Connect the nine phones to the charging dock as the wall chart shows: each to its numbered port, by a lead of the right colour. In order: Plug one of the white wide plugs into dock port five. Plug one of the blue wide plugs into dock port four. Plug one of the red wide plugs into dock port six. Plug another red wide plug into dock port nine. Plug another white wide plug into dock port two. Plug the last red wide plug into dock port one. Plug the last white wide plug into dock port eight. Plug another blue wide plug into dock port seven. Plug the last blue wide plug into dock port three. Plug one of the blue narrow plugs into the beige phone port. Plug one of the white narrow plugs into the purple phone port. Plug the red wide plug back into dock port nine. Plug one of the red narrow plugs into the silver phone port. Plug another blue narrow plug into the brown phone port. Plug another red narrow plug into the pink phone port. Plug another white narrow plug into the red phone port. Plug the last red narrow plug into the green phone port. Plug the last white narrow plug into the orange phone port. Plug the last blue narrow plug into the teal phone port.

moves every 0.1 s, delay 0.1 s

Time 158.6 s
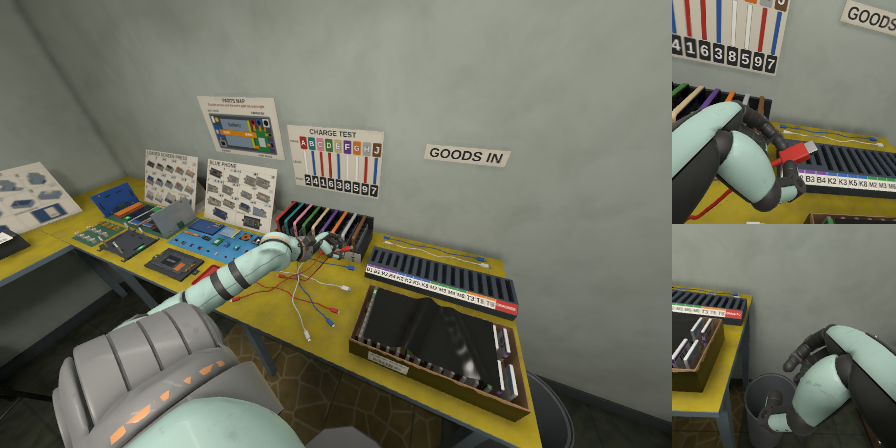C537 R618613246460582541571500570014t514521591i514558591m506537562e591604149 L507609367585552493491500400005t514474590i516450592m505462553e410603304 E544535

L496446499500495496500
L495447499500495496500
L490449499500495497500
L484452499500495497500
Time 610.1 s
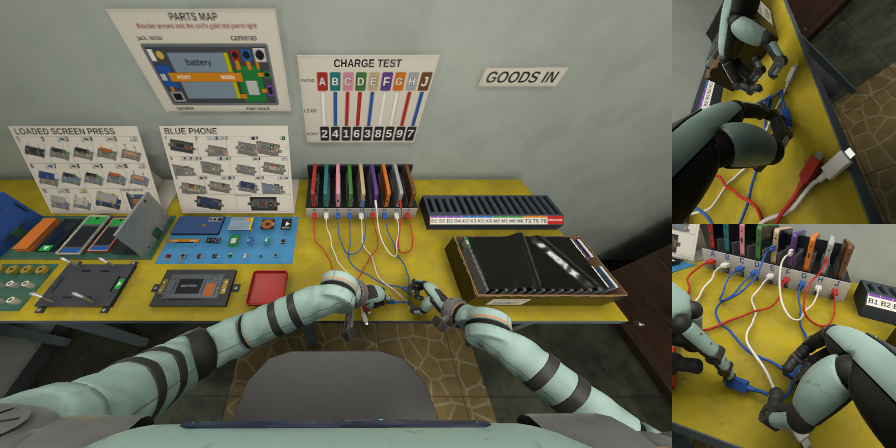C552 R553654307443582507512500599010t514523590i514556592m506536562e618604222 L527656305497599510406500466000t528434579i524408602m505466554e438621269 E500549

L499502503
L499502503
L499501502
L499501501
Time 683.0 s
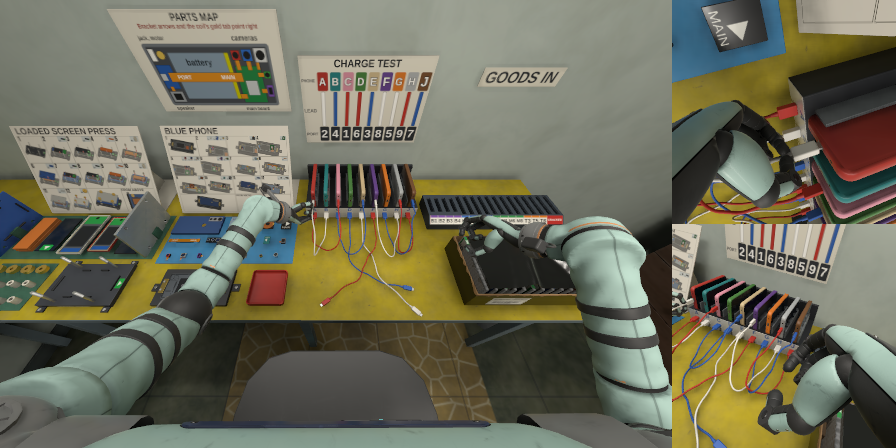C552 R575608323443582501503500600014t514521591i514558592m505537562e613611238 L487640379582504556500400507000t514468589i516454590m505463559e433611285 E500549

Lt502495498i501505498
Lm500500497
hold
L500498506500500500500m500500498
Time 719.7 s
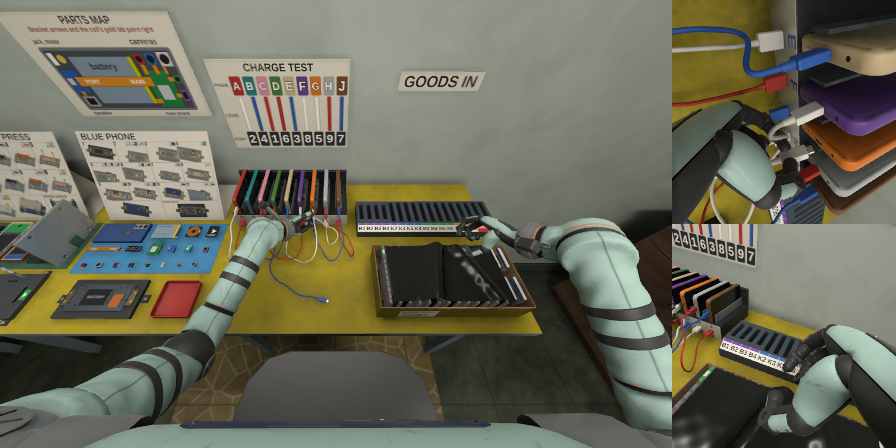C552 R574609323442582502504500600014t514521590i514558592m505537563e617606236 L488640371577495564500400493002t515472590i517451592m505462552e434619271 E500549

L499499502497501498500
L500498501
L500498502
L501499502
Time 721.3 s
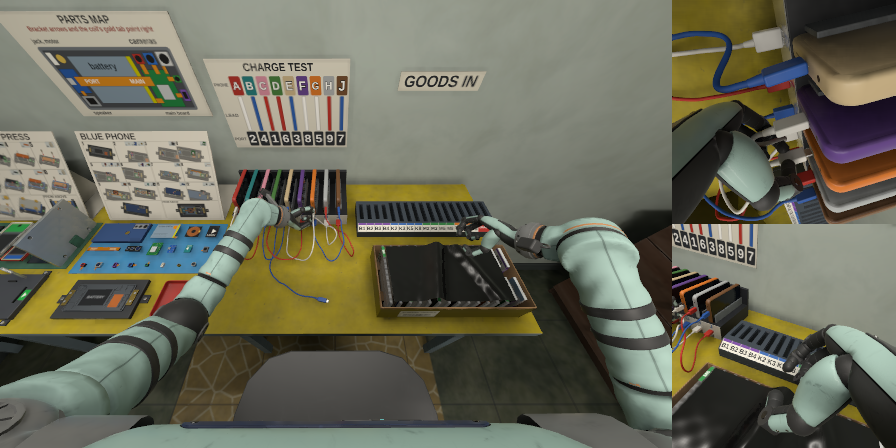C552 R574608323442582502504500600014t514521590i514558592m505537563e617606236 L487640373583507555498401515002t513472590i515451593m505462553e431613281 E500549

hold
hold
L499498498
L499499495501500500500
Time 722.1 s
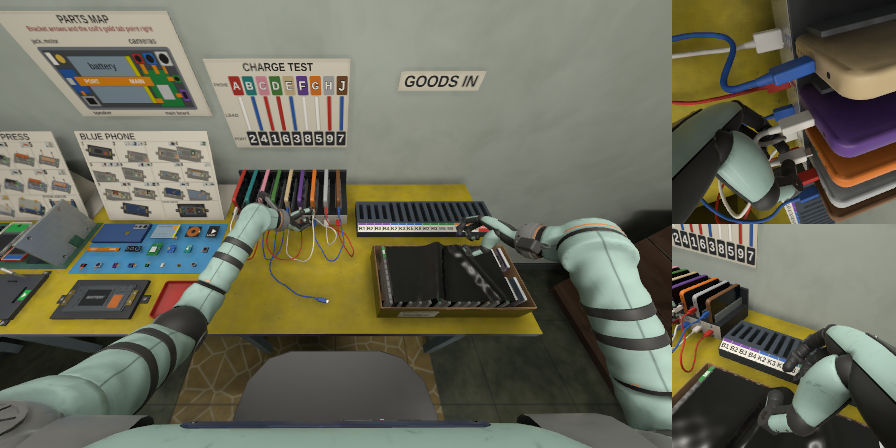C552 R574608323442582502504500600014t514521590i514558592m505537563e617606235 L487640371582501558498400504002t513472590i515451593m505462553e431617275 E500549

L498498499506497501500i502510494
hold
hold
hold
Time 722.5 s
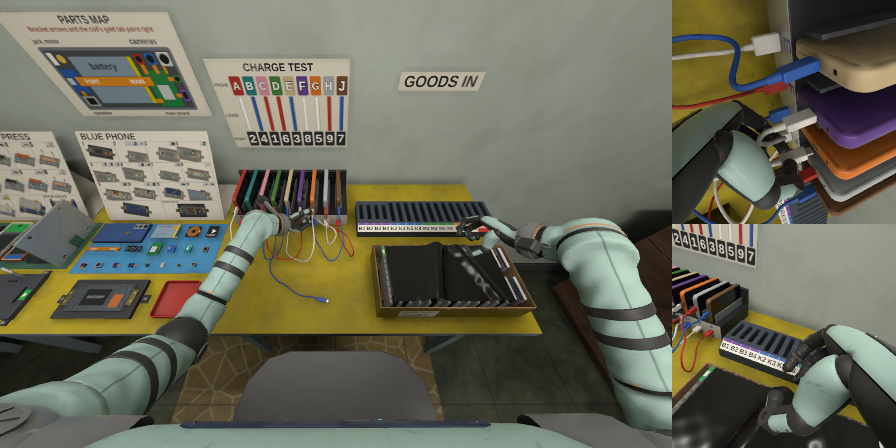C552 R574608323442582502504500600014t514521590i514558592m505537563e617606236 L486640372580498560499400497002t514472591i515451593m505462552e431618273 E500549

L500499499503495500500
L501499499504492500500
L501498499503494500500
hold
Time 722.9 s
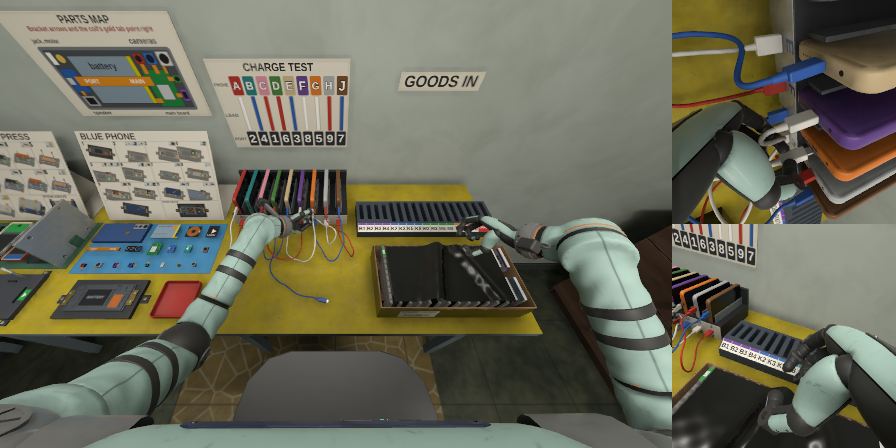C552 R574608323442582502504500600014t514521590i514558592m505537563e617606235 L487640372576496565500400494003t514472591i515451593m505462552e433619270 E500549

L499499501
L500500503
L501500502
L502499500
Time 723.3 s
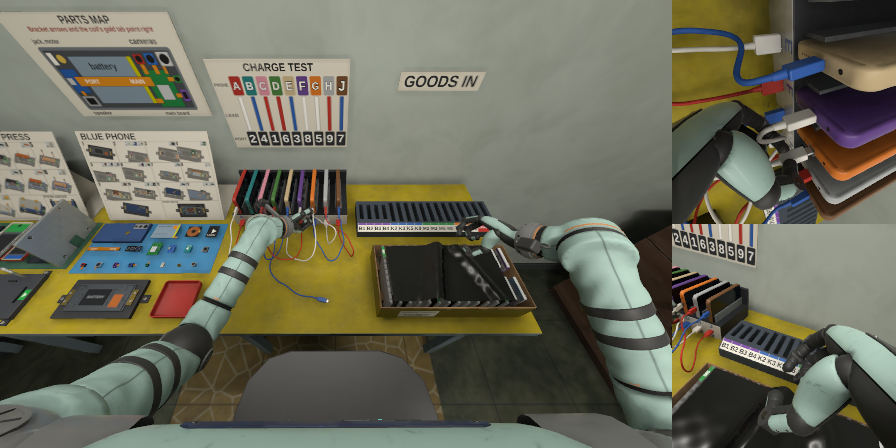C552 R574609323442582502504500600014t514521590i514558592m505537563e617606236 L487640373575495566500400493003t514472591i515451593m505462552e434619271 E500549

L501499500t501489495i502511494m500500501
L500500501t501490495i502510494
L499501501499501500500
L499501500497502500500t502488494i502511493
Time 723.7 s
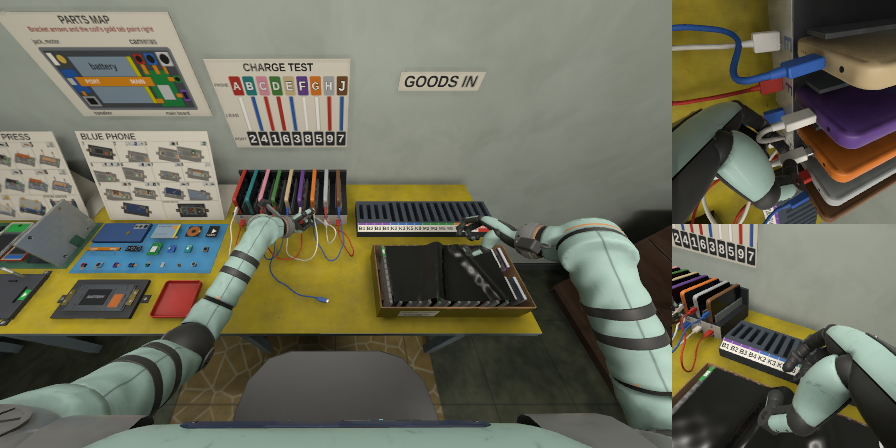C552 R574608323442582502504500600014t514521590i514558592m505537563e617606236 L487641373575495566500400493003t514472591i515451593m505462553e434619271 E500549

L498499500493505500500t503486493i503513492
L497496500489508501500t503484492i503515491
L496495501488509500500t503483490i503516489
L497495501491508500500t504481489i504518488
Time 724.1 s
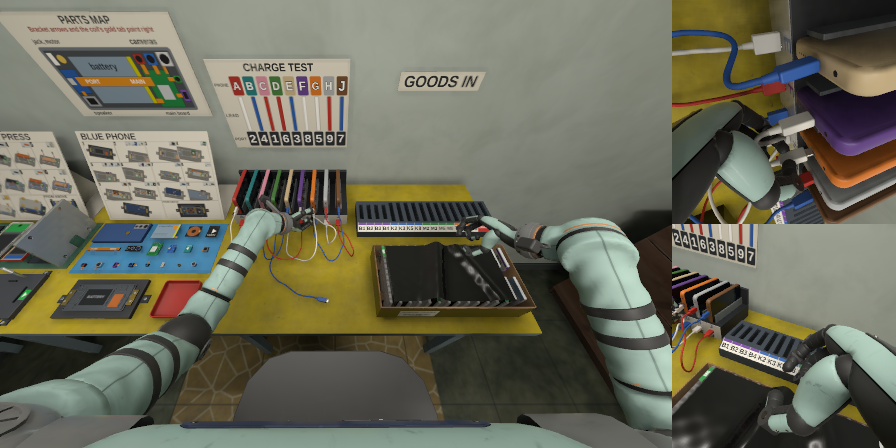C552 R574609323442582502504500600014t514521590i514558592m505537563e617606236 L487641373579502561501400503003t513472591i515451593m505462553e432617276 E500549

L497496501t504481488i504518487
L498497501501500500500
L499498500502498500500
hold
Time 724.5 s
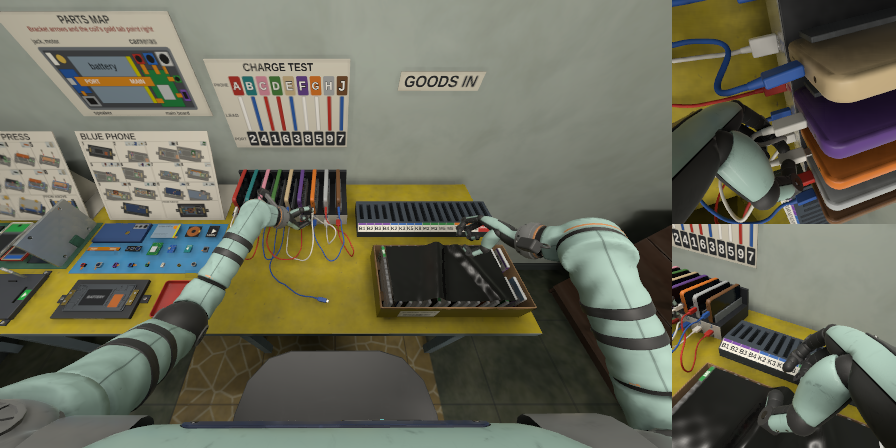C552 R574608323442582502504500600014t514521590i514558592m505537563e617606236 L486640373583506556501400509002t513471591i515451593m505462553e431614279 E500549

hold
hold
Lt504478486i505521484
L499498501t505474481i506524479
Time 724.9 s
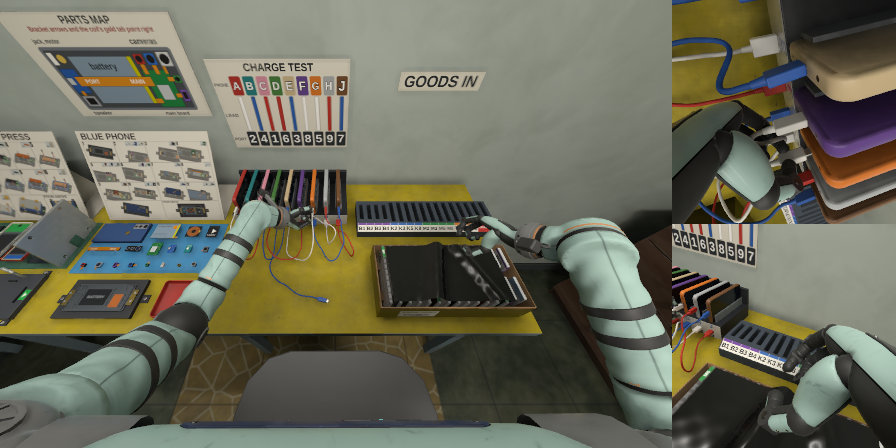C552 R574608323442582502504500600014t514521590i514558592m505537563e617606236 L486640373582506557501400509002t513471591i515451593m505462553e431614279 E500549

L499498502499500500500t506473480i507525478
L499498503498500500500
hold
hold
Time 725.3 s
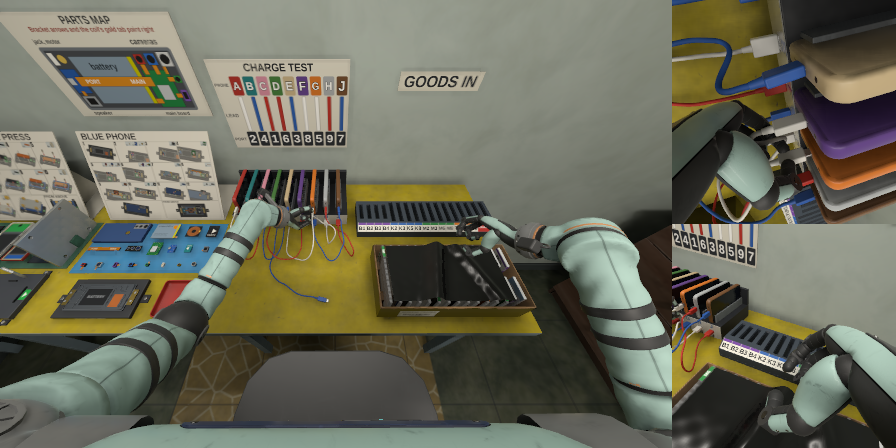C552 R574608324442582502504500600014t514521590i514558592m505537563e617606236 L486640374582507557501401511002t513471591i515451593m505462553e431614280 E500549

hold
L499498503498500500500
L499498504497500500500
L499498505497500500500
L499498506497500500500
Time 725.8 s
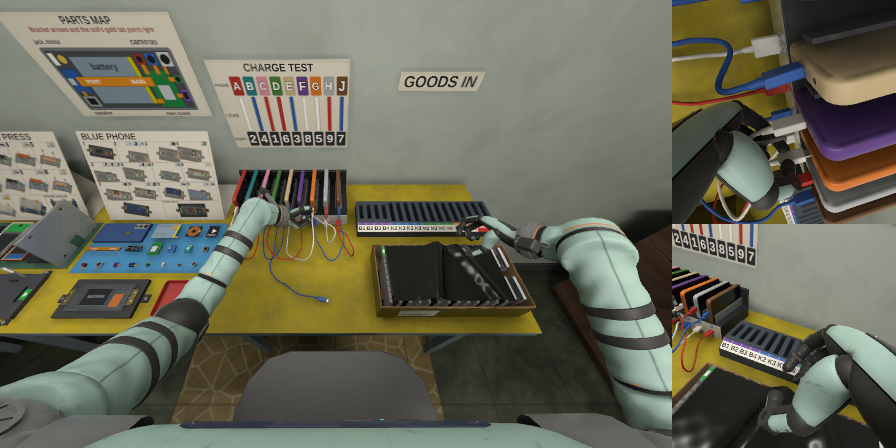C552 R574608324442582502504500600014t514521590i514558592m505537563e617607237 L486640374582509557501401514002t512471591i515451593m505462553e431613282 E500549

hold
hold
L499499503
hold
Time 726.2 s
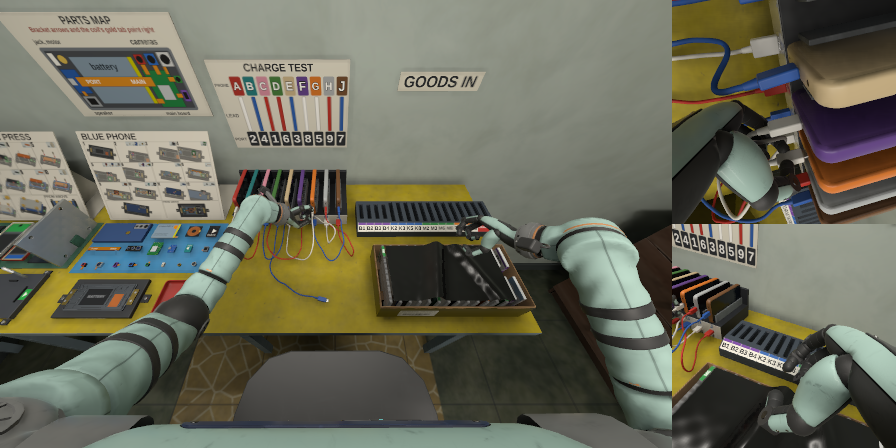C552 R574608324442582502504500600014t514521590i514558592m505537563e617606236 L486640375582510556501401516002t511471591i515451593m505462553e431612283 E500549

Li507526477
L499499501t506480487i505520484m500501502
L499499499t504494496i502507494m500500505
Lt503504500i500495498m500501508
Lt503506500i499493498m500500507
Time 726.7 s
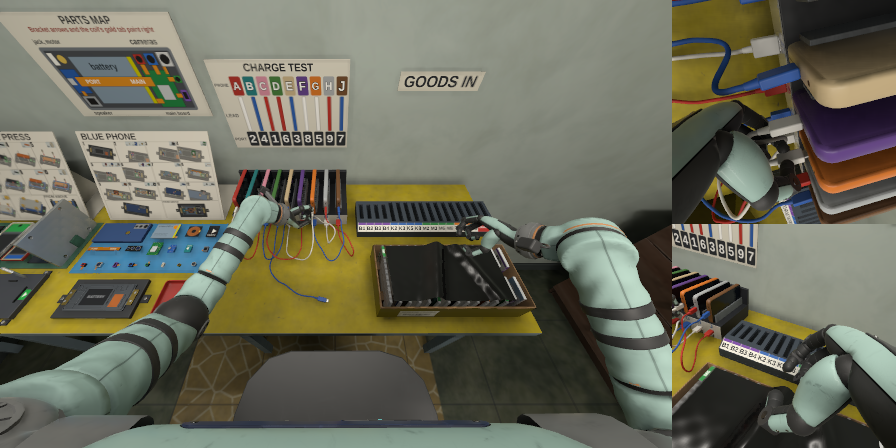C552 R574609323442582502504500600014t514521590i514558592m505537563e617606236 L486640374582510557501401516001t512471591i515451593m505463555e431612282 E500549

L499498499t503507500i499493499
L500498497502500499500t501505500i499494500m500500502
L501499490506500499500t500501500
L502499483510500499500
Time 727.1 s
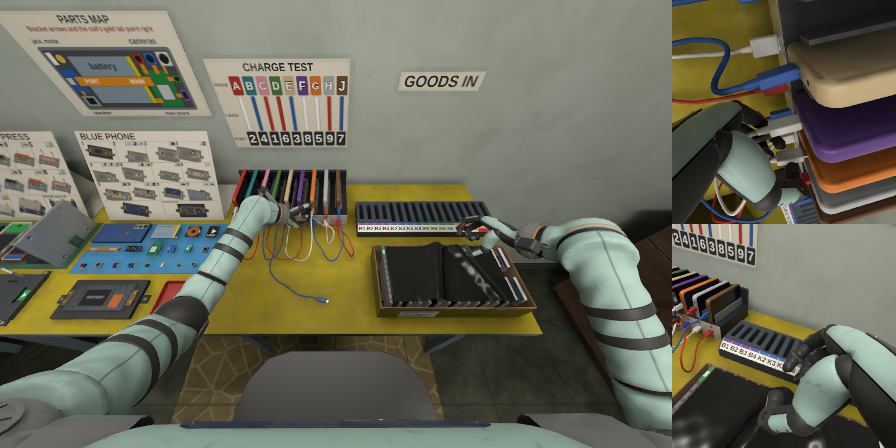C552 R574609323442582502504500600014t514521590i514558592m505537563e617606235 L486640374582509557501401515011t515477590i515444591m505463562e431613281 E500549

L501498487508500499500i500500501
Li500502500
L500499499
Li500502500
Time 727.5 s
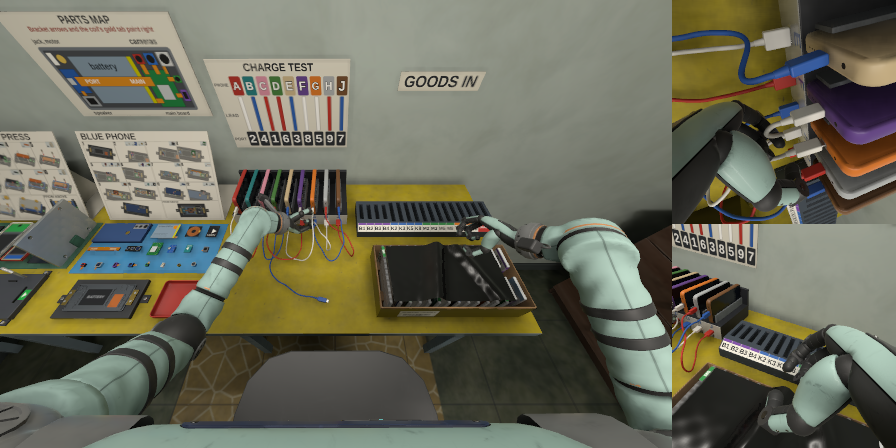C552 R574608323442582502504500600014t514521590i514558592m505537563e617606236 L487639370582503557500400505011t515477590i514443592m505463562e430617275 E500549

hold
hold
L498499498i500501500
L497500499t500496500i501505500
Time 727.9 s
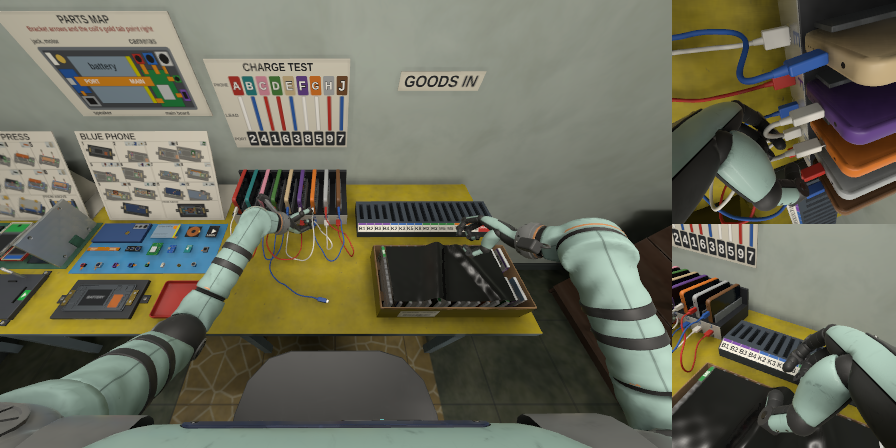C552 R574608323442582502504500600014t514521590i514558592m505537563e617606235 L487640369582503557500400505010t515477590i514444592m505463562e430617274 E500549

hold
Lt500496500i501505500
Li500505500
Lt500498500
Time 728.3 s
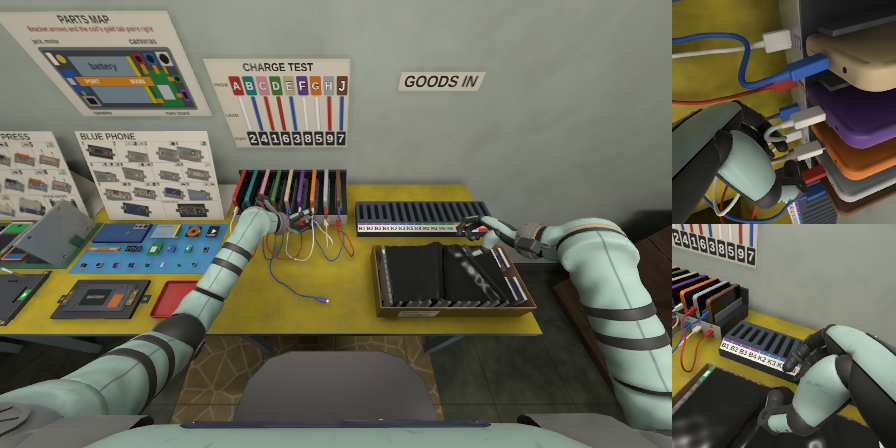C552 R574608323442582502504500600014t514521590i514558592m505537563e617606236 L487640369582503557500400505005t515473590i515449592m505463562e430617274 E500549

L499497499
L499496499499500500500t500498500
L499496499498500500500t500501500
Lt500497498i501505497m500500499
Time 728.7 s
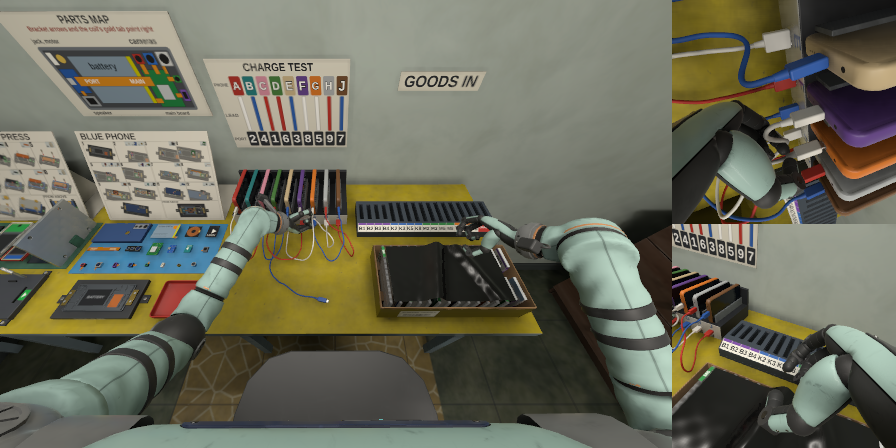C552 R574608323442582502504500600014t514521590i514558592m505537563e617606236 L487640369582503557500400506001t515471591i515452592m505463562e430617274 E500549

L499497500t500499500i500501500m500500501
L499497502t500497499i501503499m499500500
L499498503t501492497i502507497m500500498
L500499503t500499501i500499501m500500501
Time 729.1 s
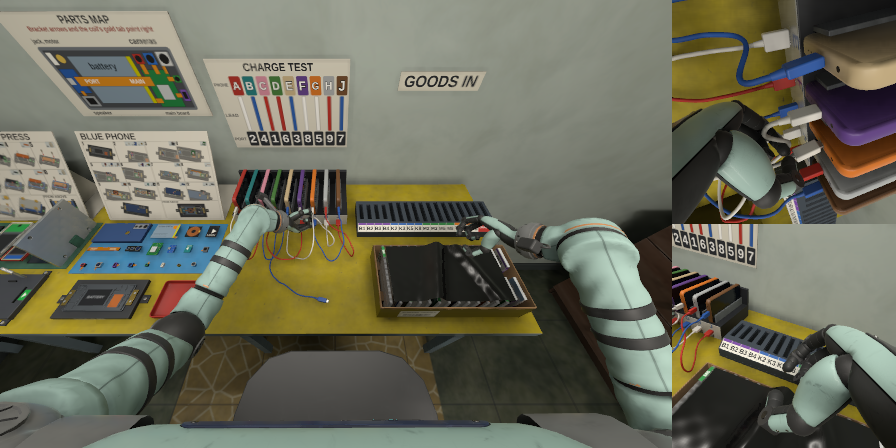C552 R574608323442582502504500600014t514521590i514558592m505537563e617606236 L486639370582504557500400507000t515470590i516454591m505463562e430616275 E500549

L500498504i499497501m500500501
L500498506t499500501i497497501
L500498507
L500498507
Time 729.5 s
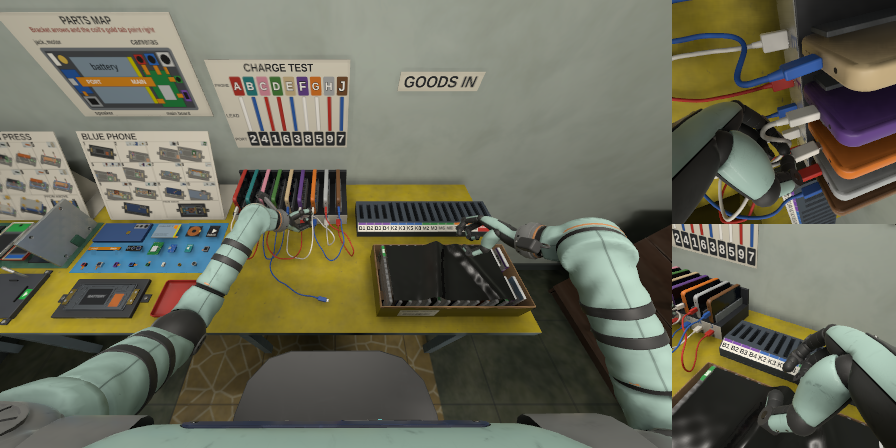C552 R574608324442582502504500600014t514521590i514558592m505537563e617607237 L486639371582504557500400507000t514468590i516453590m505463562e430616277 E500549

L500498507t501501501i499498502
hold
Lt501497499i500502500m500500499
Lt502494497i501505498m500500497
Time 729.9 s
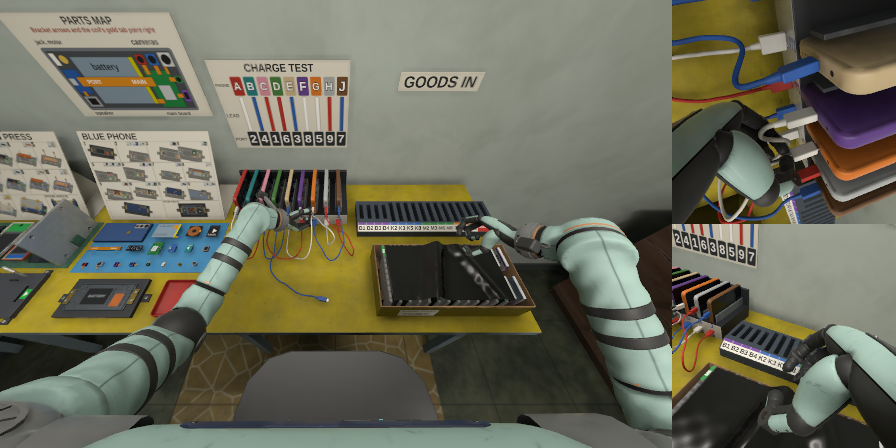C552 R574608324442582503504500600014t514521590i514558592m505537563e617607237 L486639372582504557500400507000t514467590i516452590m505463563e430615278 E500549

Lt502493496i501507497
L502499506t502493496m500500497
Lt502491496i501508497m500500497
L503499506t503490495i502509496
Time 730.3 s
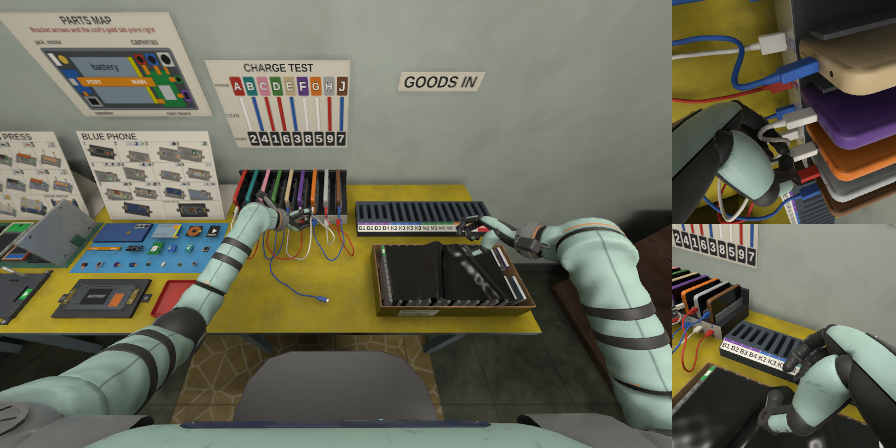C552 R574608324442582502504500600014t514521590i514558592m505537563e617607237 L486639372582504557500400507000t514467589i516453590m505463559e431615278 E500549

Lm500500497
L503499506
Lt501491496i499508497m500500497
L501498508t501492495
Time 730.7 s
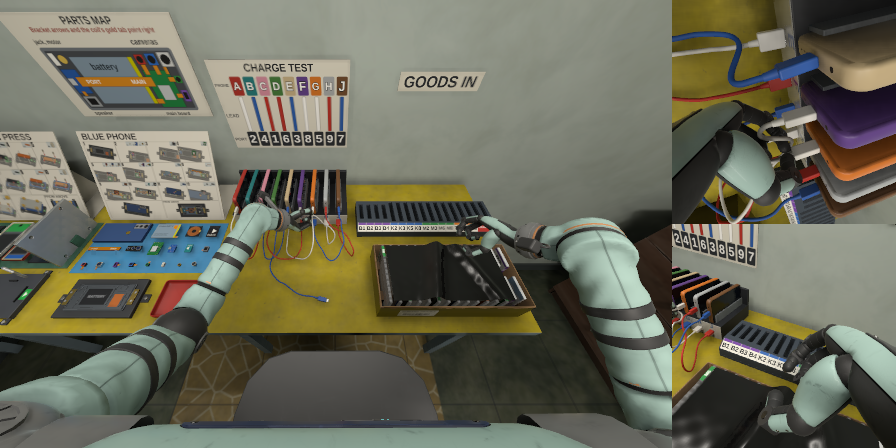C552 R574608324442582502504500600014t514521590i514558592m505537563e617607237 L487639372582504557500400507000t515467590i518453590m505463556e431615278 E500549

Lt501492496m500500498
L501498507t502493496i501507497m500499498
hold
Li501507498
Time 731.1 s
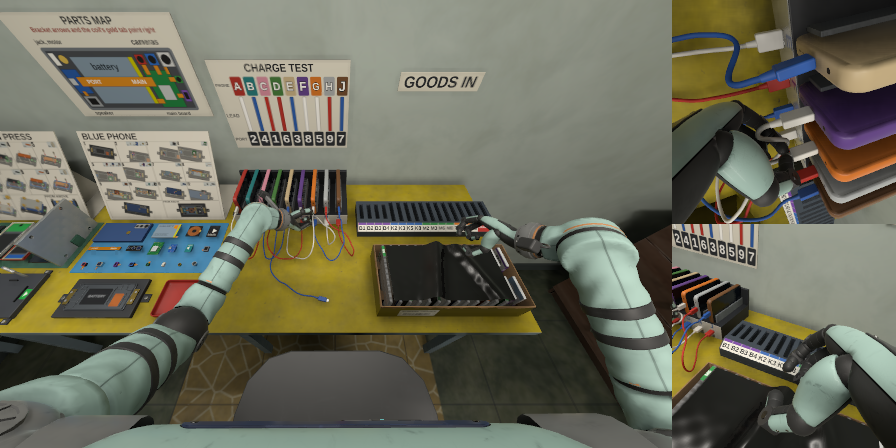C552 R574608324442582503504500600014t514521590i514558592m505537563e617607237 L487639373582504557500400507000t513467589i516452590m505463553e431615279 E500549

hold
L501498506t502493497
L500498503t502500504i500500505m500501502
L499498499t501516512i498483513m500500505
L500498499t499531514i496470514m500501509
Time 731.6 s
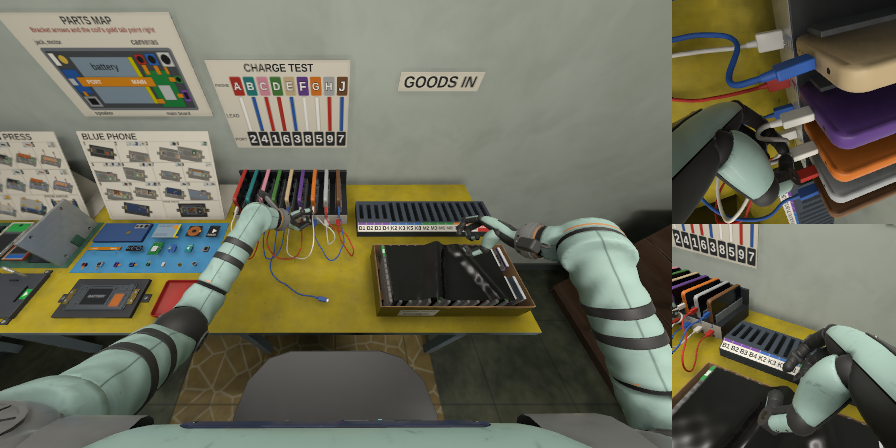C552 R574608324442582502504500600014t514521590i514558592m505537563e617606237 L487639372582504557500400507000t513466591i515453592m505463554e431616277 E500549

L500498500t500536510i498469509
L497498497t499525504i499473501
L493498494t500511500i501481498m500500502
L491498493i501486498
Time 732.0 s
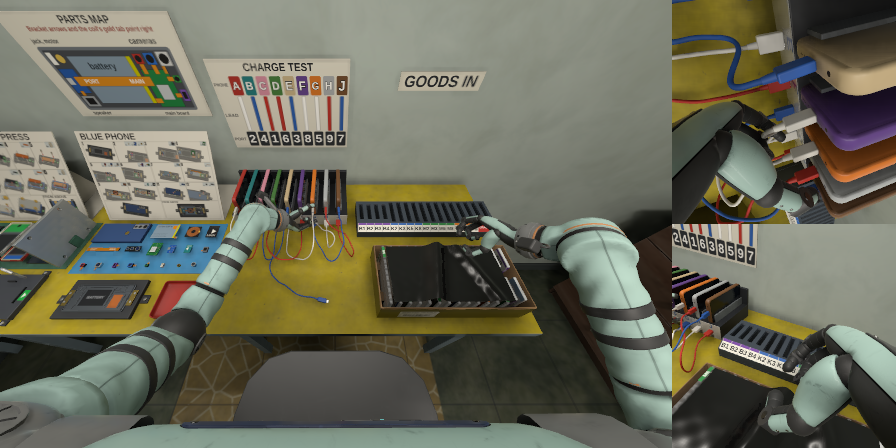C552 R574609323442582502504500600014t514521590i514558592m505537563e617606235 L486639371582504557500400507043t513499604i513422604m505464562e430616276 E500549

L491499493
L491499493i500498499
L491499493i500501500
L491498493i500503501
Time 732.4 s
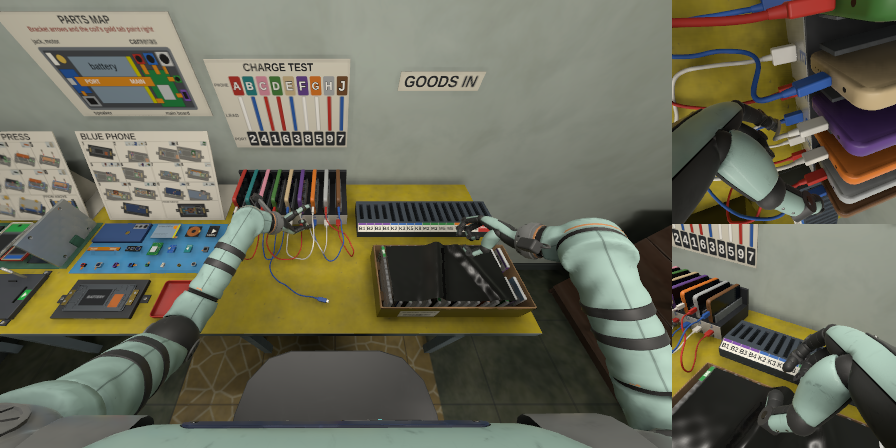C552 R574608323442582502504500600014t514521590i514558592m505537563e617606236 L482639368582504557500400507053t513502604i513410603m505464562e427617273 E500549

L491498493i500504501
L491498493i500507501
L491498493i500507501
L490498493
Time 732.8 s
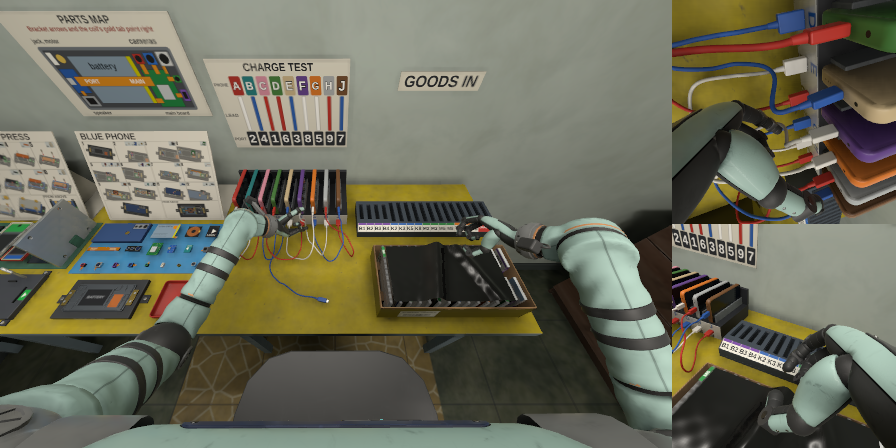C552 R574608323442582502504500600014t514521590i514558592m505537563e617606236 L479639366582504557500400507050t513502604i513415604m505464562e424617270 E500549

L491497493
L495495487
L498493481
L499490477
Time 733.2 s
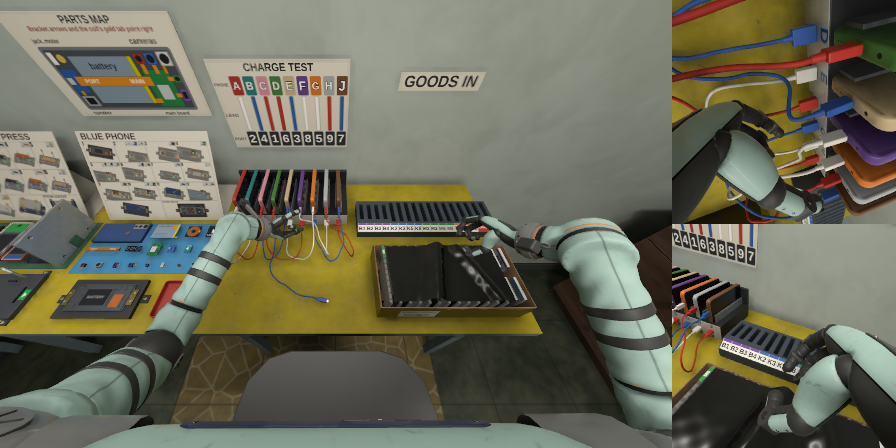C552 R574608323442582502504500600014t514521590i514558592m505537563e617606235 L476638362582504557500400507048t513502604i513419604m505464562e421618266 E500549

L500490477
L500494485
hold
hold
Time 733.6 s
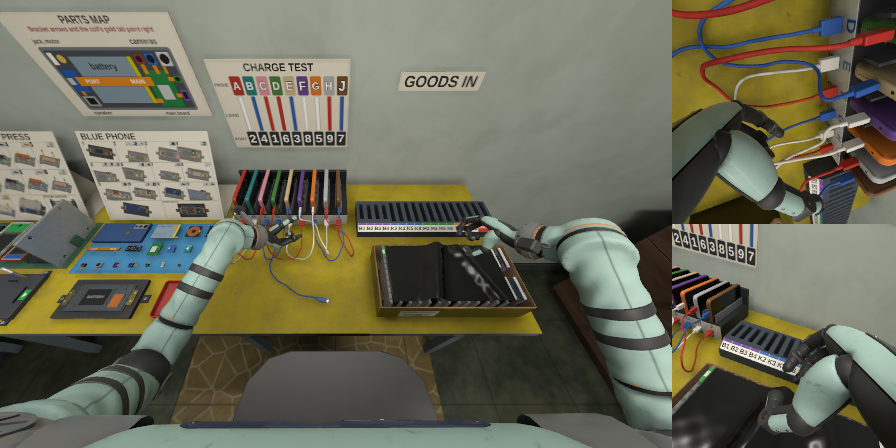C552 R574608323442582502504500600014t514521590i514558592m505537563e617606236 L475635354582504557500400507048t513502604i513419604m505464562e418620260 E500549

hold
L500494494501506505500t499499499i499503497
L500490489501512510500t499494494i499509490
L500490487502515512500t500488487i500511487
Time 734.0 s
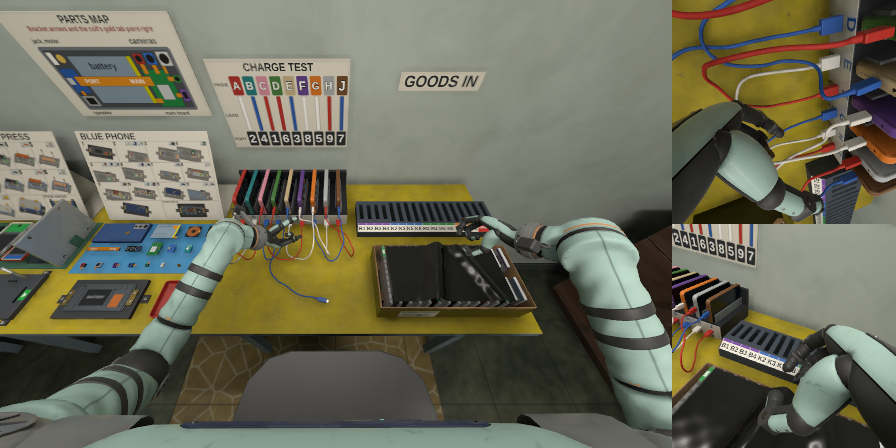C552 R574609323442582502504500600014t514521590i514558592m505537563e617606236 L476634352584506554503400506047t513502603i513420604m505464562e417619260 E500549

L500491487502515512500i500510490
L501492487503515512500t500490492i501510495
L501492487504515512500t500491497i501510499
L501493486504515512500t501488499i501510500e492492508
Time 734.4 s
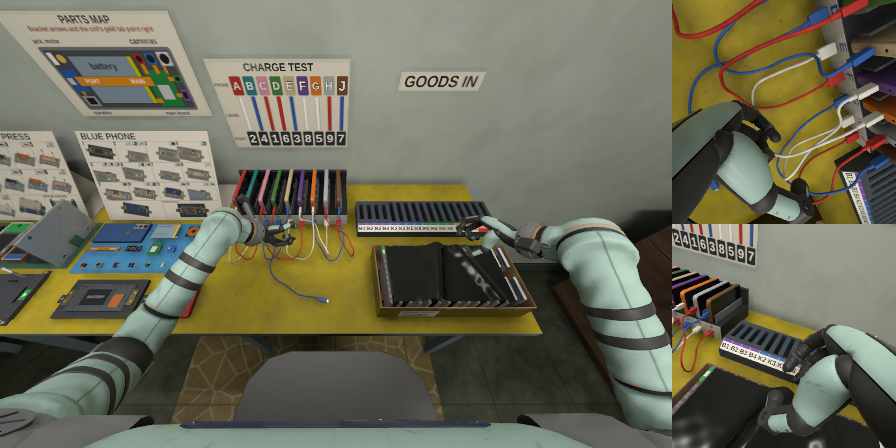C552 R574608323442582502504500600014t514521590i514558592m505537563e617606236 L476632347591521535522402500028t513489591i513434592m505464562e410614265 E500549

L501493486504515511500t501493498i501505498m500500499
L501494486505515511500t500502500i500501500m500499500
L501496486506514511500t501500500i500502500m500499500
L502496486507514510500t500501501m500500501
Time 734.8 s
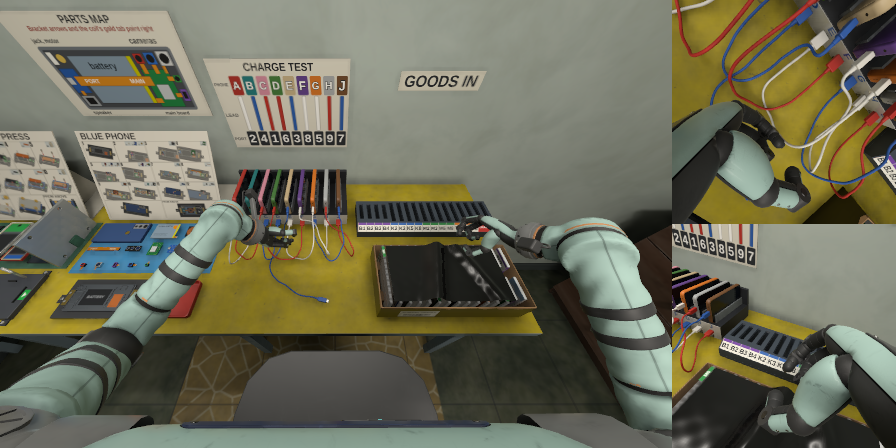C552 R574608323442582502504500600014t514521590i514558592m505537563e617606236 L477630340592535517538408487015t514480590i514442591m505463562e407610268 E500549

L502496486507515509500t500497500
L502498485507515509500t500496500
L502499485508515509500t501490497i502509496m500500498
L502500485508515509500t500499500i500500501m500500499
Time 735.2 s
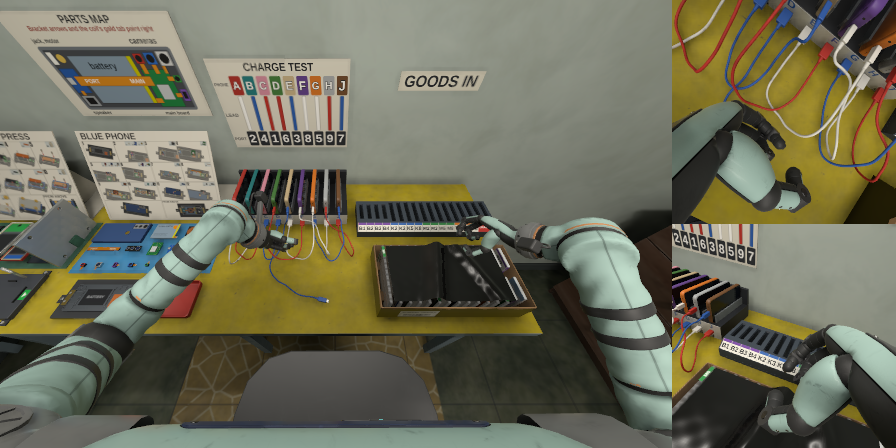C552 R574608323442582502504500600014t514521590i514558592m505537563e617606236 L478629334588548501546417468014t514480591i514444591m505463563e404608270 E500549

L502501486509514508500t500497499i500503499e500502496
L502503486510514507500t500502501i499496502m500500501e501504493
L502505486510515507500e499503492
L502506487510515507500e499503492
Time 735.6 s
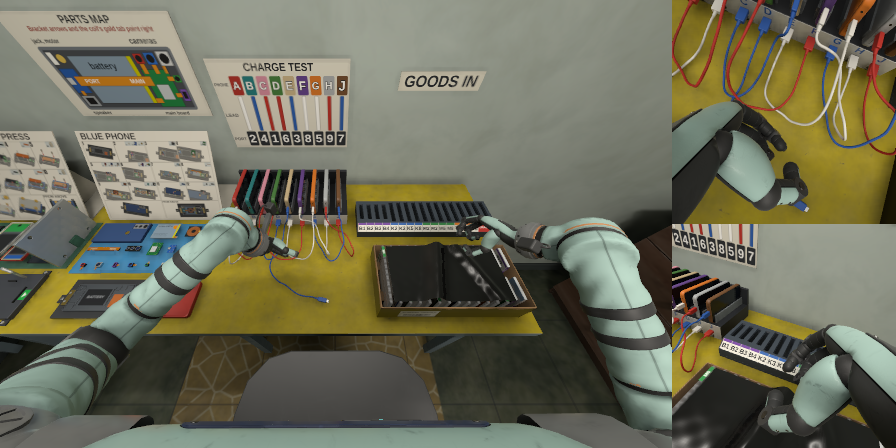C552 R574608323442582502504500600014t514521590i514558592m505537563e617606236 L478631327580559491546429447008t514475590i515447591m505463562e403608268 E500549

L502507488510514506500e499505490
L501508488511514505500
L501509489511515505500
L501510490511515504500
